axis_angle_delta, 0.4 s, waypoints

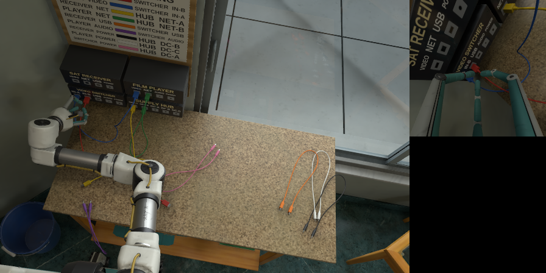R 673 167 217, 74 -5 -67, -67 5 -74, 17, tips 0 -15 200, 13 7 200, -13 7 199. Base. Camera 21 -298 1419, 45 -3 -89, 11 -99 8

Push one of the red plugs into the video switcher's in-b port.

position: 1.1 0.0 -0.6; rotation: -0.23 -0.50 0.83 0.3; index: 0.0 0.0 0.0; middle: -0.1 0.1 0.0
base: 0.0 0.0 0.0
